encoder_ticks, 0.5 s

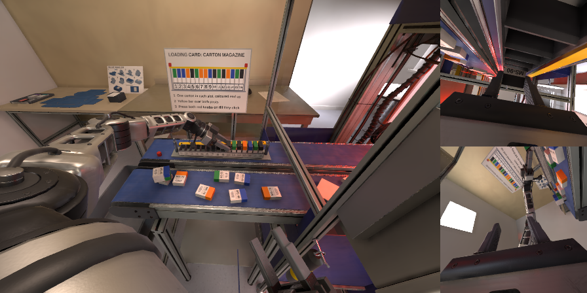R joints 18 45 -84 132 -103 -28 56, 252 43 1055, 47 84 26, -24 40 -88, 57. L joints 62 59 -78 59 143 -53 -86, 569 345 956, 45 -69 -57, 84 55 0, 43. Torso joints 486. Base. Head 36 38. Camera 110 51 1372, 64 46 -61, 59 -81 0
2248,2558,1098,3550,877,1726,2686,57,2756,2719,1161,2724,3673,1439,1070,43,486,0,0,2048,2457,2480

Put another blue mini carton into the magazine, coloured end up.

2248,2558,1098,3550,877,1726,2686,57,2755,2719,1161,2724,3673,1440,1069,56,486,0,0,2048,2456,2480
